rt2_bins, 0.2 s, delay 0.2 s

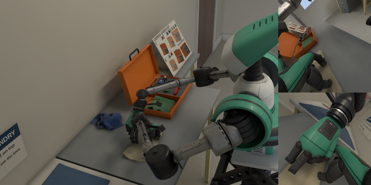R 545 13 825, -1 0 -100, -1 100 0, 52, tips 15 13 124, 23 80 125, 6 80 125, -10 40 66, -21 39 60. L 461 9 820, -1 -1 -100, 1 100 -1, 52, tips 15 -13 124, 24 -80 125, 6 -80 125, -10 -40 66, -21 -39 60. Base. Camera -50 1117 1838, 39 -76 -51, -90 -42 -6

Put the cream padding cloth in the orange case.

0 128 128 126 128 128 128 116 128 128 128 128 128 128 128 128 128 128 128 128 128 128 128 128 127 126 128 128 128 116 128 128 128 128 128 128 128 128 128 128 128 128 128 128 128 128 128 128
